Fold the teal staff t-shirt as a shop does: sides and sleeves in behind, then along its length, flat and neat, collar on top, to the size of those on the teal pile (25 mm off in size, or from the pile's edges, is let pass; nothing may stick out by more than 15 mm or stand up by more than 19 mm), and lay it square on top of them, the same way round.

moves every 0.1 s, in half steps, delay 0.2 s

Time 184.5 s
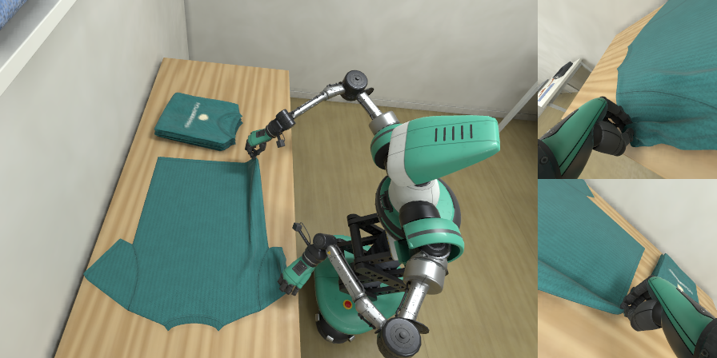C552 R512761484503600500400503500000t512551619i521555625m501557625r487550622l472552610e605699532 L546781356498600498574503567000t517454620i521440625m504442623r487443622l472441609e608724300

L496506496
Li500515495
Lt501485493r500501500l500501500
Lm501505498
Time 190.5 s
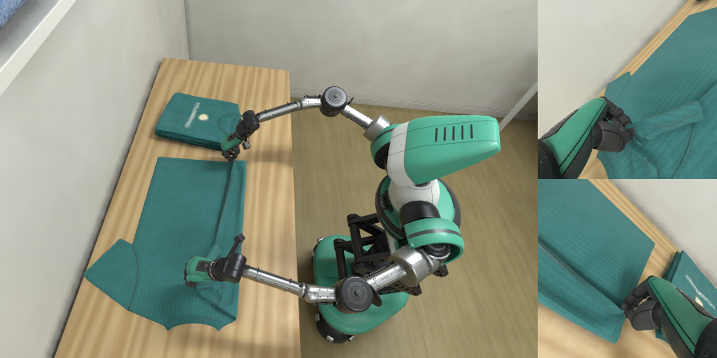C552 R489769484522598500402522500000t511550620i519555626m503558627r487549622l472551610e583704510 L471766353492600503596508472000t518454622i520439627m504447624r487450622l472449609e581724328

R497508500500500497500 L496520499
R499508501 L497518500500502500500
R499506501 L499514501
R500504500 L500510500
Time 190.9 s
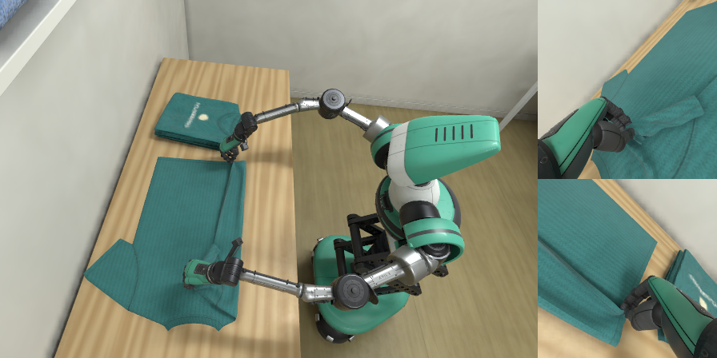C552 R489771484524597500403524500000t511550620i519555626m503558627r487549622l472551610e581706508 L470771353492600503595509470000t518454622i520439627m504447624r487450622l472449609e580726330

L500504500
hold
R500498500
hold
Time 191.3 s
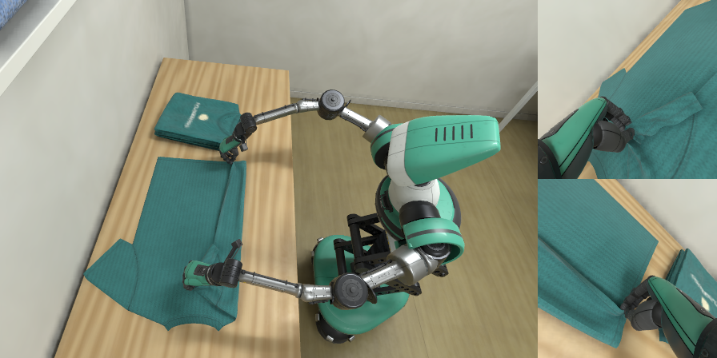C552 R488772484524597500403524500000t511550620i519555626m503558627r487549622l472551610e581707507 L470773353492600503595508470000t518454622i520439627m504447624r487450622l472449609e579727331

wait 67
R499504499e497512500 L500504500500502503500e503496494
R497508500e497516500 L500510500502502504500
R496510502e500514500 L500512500502500504500
R494506500500500503500 L500514500502498504500
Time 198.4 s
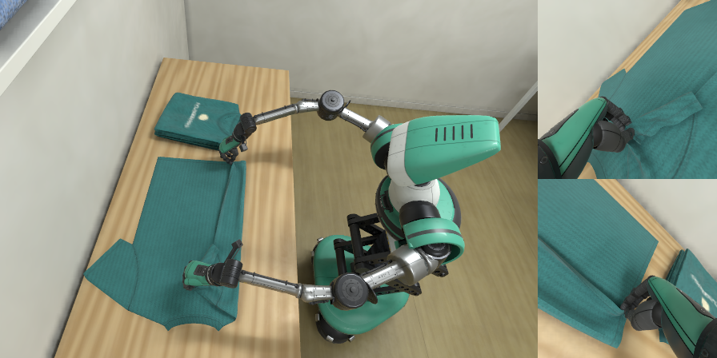C552 R488773484524597500403524500000t511550620i519555626m503558627r487549622l472551610e581707507 L470774353491600503595510469000t518454622i520439627m504447624r487450622l472449609e579727331

R496506499500500506500 L499510499502500504500
R499504499500500506500 L497506500502500504500
R499502501500500506500t506507497i501491496m501494496r500504500l500504500 L499504501502500504500t500489495i501515495m501501499r500496500l499495500
R497500500t505489503i501503499m501503498r500508500l499511501 L497502503t498507500i501503497m500493500r500492500l499491500
